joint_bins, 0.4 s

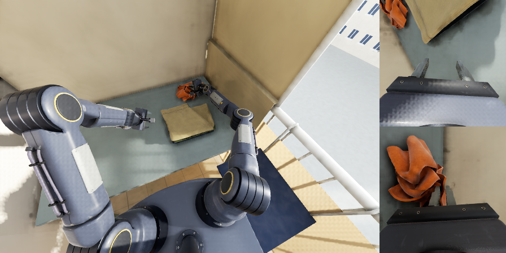R joints 35 91 69 37 130 -17 -139, 838 -289 857, 87 28 -41, 39 13 91, 14. L joints -21 49 -16 101 64 6 5, 581 62 895, 49 -29 -82, -70 43 -57, 70. Torso joints 539. Base. Camera 42 -23 1541, 54 -17 -83, -31 -95 0

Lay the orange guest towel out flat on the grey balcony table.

127 128 128 127 128 128 128 32 128 128 128 128 128 128 128 162 128 128 128 128
